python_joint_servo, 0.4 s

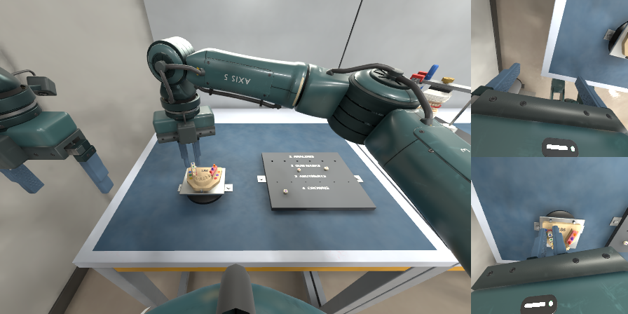R joints 100 -4 -84 73 -81 97 -119, 429 102 74, -1 1 -100, 30 -95 -1, 13. L joints -7 125 26 128 -53 81 -134, 311 277 124, 0 0 -100, 0 -100 0, 110. Torso joints 271. Base. Head 0 40. Camera 114 0 348, 77 0 -64, 0 -100 0
right.servo_j([1.740, -0.070, -1.468, 1.280, -1.419, 1.697, -2.076])
right.gripper.move(0.013)
left.servo_j([-0.126, 2.179, 0.458, 2.235, -0.920, 1.416, -2.346])
left.gripper.move(0.110)
torso.move(0.271)
base.move(0.000, 0.000, 0.000)
head.move(0.001, 0.697)

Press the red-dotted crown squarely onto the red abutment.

right.servo_j([1.746, -0.072, -1.464, 1.276, -1.415, 1.702, -2.077])
right.gripper.move(0.024)
